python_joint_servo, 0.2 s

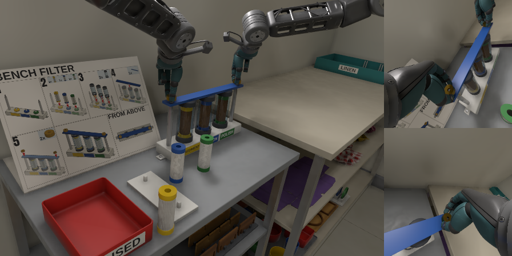R joints -26 27 -37 112 -34 -79 99, 261 -215 199, 1 0 -100, 68 -73 1, 20, tips 16 29 124, 23 64 125, 6 66 125, -10 44 56. L joints 9 47 -77 113 -13 -43 59, 260 95 199, -1 -1 -100, -83 56 0, 21, tips 14 -28 124, 23 -65 125, 6 -64 125, -10 -43 56. Torso joints 713. Base. Camera -325 630 487, 61 -66 -44, -70 -71 9
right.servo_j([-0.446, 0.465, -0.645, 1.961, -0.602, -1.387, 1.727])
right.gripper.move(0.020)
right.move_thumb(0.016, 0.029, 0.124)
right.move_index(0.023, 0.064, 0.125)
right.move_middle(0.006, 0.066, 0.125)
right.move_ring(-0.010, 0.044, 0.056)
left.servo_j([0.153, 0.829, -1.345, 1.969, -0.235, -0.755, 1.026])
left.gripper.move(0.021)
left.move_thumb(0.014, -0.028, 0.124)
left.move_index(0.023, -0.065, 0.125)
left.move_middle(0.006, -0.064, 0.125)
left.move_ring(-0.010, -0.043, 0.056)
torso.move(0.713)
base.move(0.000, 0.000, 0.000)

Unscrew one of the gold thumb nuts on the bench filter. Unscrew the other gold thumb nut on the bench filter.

right.servo_j([-0.423, 0.722, -0.734, 2.020, -0.518, -1.080, 1.513])
right.gripper.move(0.005)
right.move_thumb(0.014, 0.044, 0.120)
right.move_index(0.022, 0.060, 0.124)
right.move_middle(0.006, 0.058, 0.122)
left.servo_j([-0.042, 0.665, -1.201, 1.949, -0.472, -1.110, 1.399])
left.gripper.move(0.006)
left.move_thumb(0.018, -0.043, 0.120)
left.move_index(0.022, -0.058, 0.123)
left.move_middle(0.006, -0.059, 0.123)
left.move_ring(-0.010, -0.042, 0.057)
